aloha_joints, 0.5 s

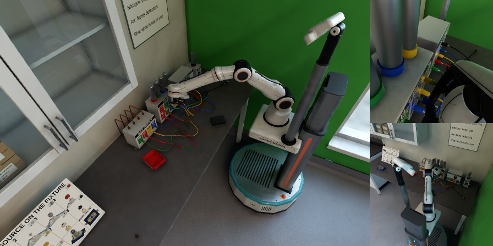R joints -29 45 68 -64 87 115, 756 216 942, 34 8 -94, 0 -100 -9, 0, tips 26 53 153, 26 81 156, 9 64 87, -15 62 78, -32 60 71. Torso joints 507. Base. Camera -7 1182 2049, 39 -55 -73, -86 -51 -7
[-0.507, 0.793, 1.180, -1.113, 1.512, 2.007, 0.00, 0.026, 0.053, 0.153, 0.026, 0.081, 0.156, 0.009, 0.064, 0.087, -0.015, 0.062, 0.078, -0.032, 0.060, 0.071, 0.507, 0.000, 0.000, 0.000]

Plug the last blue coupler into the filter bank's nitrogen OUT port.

[-0.498, 0.829, 1.120, -1.117, 1.528, 1.978, 0.00, 0.030, 0.073, 0.142, 0.030, 0.061, 0.144, 0.009, 0.064, 0.088, -0.014, 0.061, 0.079, -0.031, 0.060, 0.071, 0.507, 0.000, 0.000, 0.000]
